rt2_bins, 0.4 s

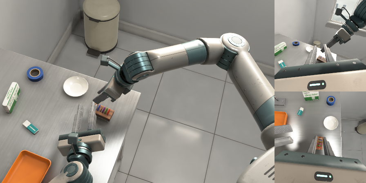R 651 7 109, 35 30 -89, 52 -85 -8, 26. L 600 87 179, 77 -58 -25, -50 -80 32, 30. Camera 121 345 1132, 39 -38 -84, -58 -81 10

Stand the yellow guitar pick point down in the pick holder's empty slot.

0 127 128 121 124 119 125 206 128 128 128 128 128 128 195
